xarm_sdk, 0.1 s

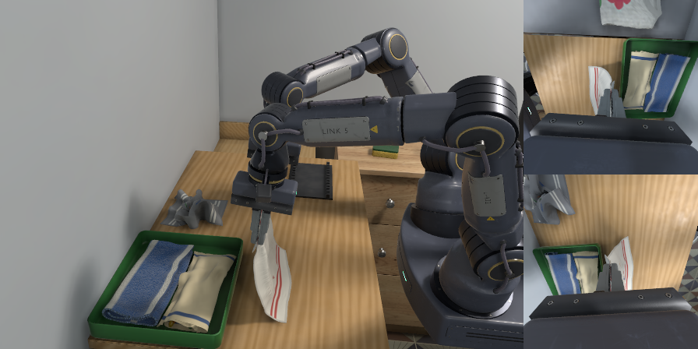R 510 48 195, 10 1 -99, -99 -2 -10, 2. L 507 249 196, 10 0 -100, 99 -4 10, 2. Base. Camera 418 987 706, 10 -88 -46, -99 -13 2
right.set_servo_cartesian([509.6, 48.0, 194.9, -174.2, 0.2, -88.9])
right.set_gripper_position(19)
left.set_servo_cartesian([506.7, 249.5, 195.7, 174.5, -0.2, 87.5])
left.set_gripper_position(19)
base.move(0.0, 0.0, 0.0)

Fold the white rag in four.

right.set_servo_cartesian([515.0, 38.0, 221.1, -172.8, -0.1, -89.9])
right.set_gripper_position(25)
left.set_servo_cartesian([514.8, 244.1, 221.8, 173.0, 0.0, 89.0])
left.set_gripper_position(24)
base.move(0.0, -0.2, 0.0)
